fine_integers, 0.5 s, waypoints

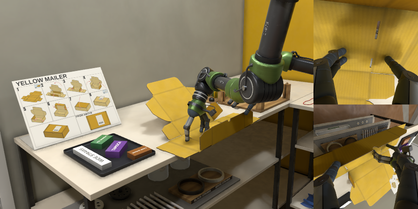R 394 -66 913, 40 48 -78, -6 86 50, 123, tips 0 -71 145, 12 70 147, -12 70 147. L 495 100 819, 9 -2 -100, -4 100 -2, 90, tips 0 54 145, 12 -53 147, -12 -52 147. Base. Camera -307 1022 1306, 72 -64 -28, -67 -74 -5
39426,-6579,91317,675,26350,7235,12342,0,-7063,14529,1152,6988,14676,-1152,6989,14675,49549,9959,81937,-679,30540,-259,8980,0,5422,14519,1151,-5295,14664,-1152,-5242,14671,0,0,0

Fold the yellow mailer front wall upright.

39903,-6339,90842,-9479,26191,4479,12374,0,-7071,14626,1151,6978,14684,-1151,6979,14684,49385,10010,80430,-571,30503,-269,8856,0,5123,14719,1151,-5588,14766,-1152,-5280,14668,9,-10,-1
